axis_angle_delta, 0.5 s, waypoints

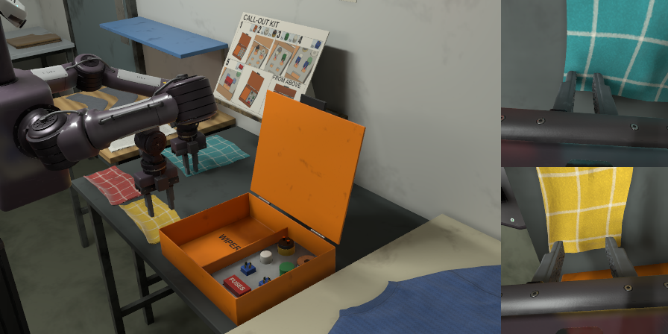R 349 -133 857, 1 0 -100, 99 -14 1, 50. L 618 105 794, 0 0 -100, 98 -18 0, 20. Base. Camera -310 -1326 1646, 57 69 -45, 75 -66 -6

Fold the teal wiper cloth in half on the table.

right position: 0.0 0.0 0.0
left position: -1.7 -1.2 -0.2
base: 0.0 0.0 0.0
